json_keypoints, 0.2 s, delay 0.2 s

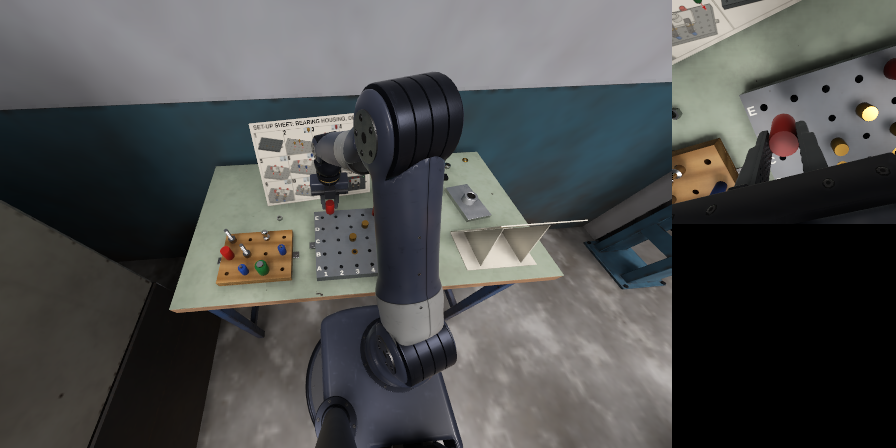R 494 127 119, 0 0 -100, 0 -100 0, 29. Base. Head -5 55. Camera 13 148 695, 57 -5 -82, -8 -100 0
{"arm": {"points": [494.1, 127.3, 238.9, 494.5, 151.6, 118.9, 494.2, 102.5, 119.0]}, "base": [0.0, 0.0, 0.000], "head": [-0.084, 0.960]}

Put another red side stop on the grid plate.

{"arm": {"points": [507.6, 59.8, 216.9, 508.0, 69.5, 96.9, 507.9, 48.9, 97.0]}, "base": [0.0, -0.1, -0.001]}
